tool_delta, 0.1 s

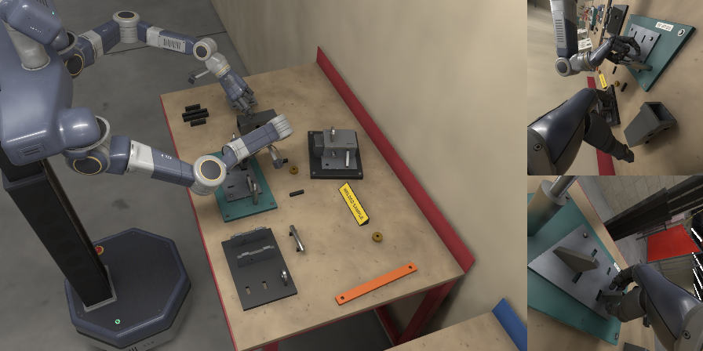R -84 1155 1051, -14 91 39, -96 -2 -29, 22, tips 15 29 125, 24 68 125, 6 64 125, -10 41 63, -22 40 57. L -63 1063 1242, 53 83 18, -33 0 94, 96, tips 16 12 123, 24 -106 124, 6 -107 125, -10 -40 66, -21 -39 60. Base. Camera 1197, 0 76 65, 100 0 0

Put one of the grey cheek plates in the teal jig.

R499501492500500500498t500500499i500496500m500501500r500500502l500500501 L500500500500500500500t500500500i499500501m500501500r500500500l500500500 B500500500
